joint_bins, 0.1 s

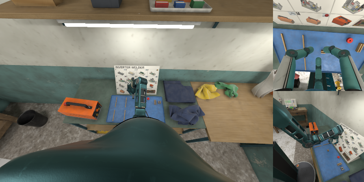R joints -8 20 90 36 -91 122, 506 122 117, 0 0 -100, -30 -96 0, 33, tips 0 -25 152, 21 12 152, -21 12 152. Torso joints 783. Base. Camera 98 13 844, 53 10 -84, 19 -98 0

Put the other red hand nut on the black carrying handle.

139 129 120 131 130 120 56 128 128 128 128 128 128 128 128 128 128 128 128 128
